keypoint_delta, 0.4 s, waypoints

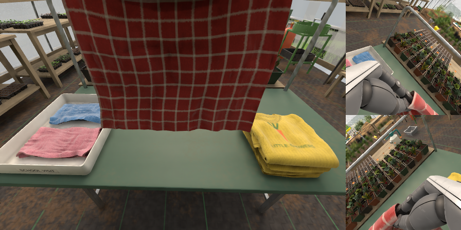R 152 -41 254, -77 37 52, 63 44 63, 0, tips 14 41 125, 21 48 125, 5 47 124. L -161 -40 251, 76 37 53, 65 -44 -62, 0, tips 11 -45 124, 22 -47 125, 2 -50 125. Base. Head 0 40. Camera 451, 0 64 77, 100 0 0

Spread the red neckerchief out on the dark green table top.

R502500500496498498502503504t505534483i497478488m500491495 L502500501499500499499500499t507469484i496520490m503511495 B501500500
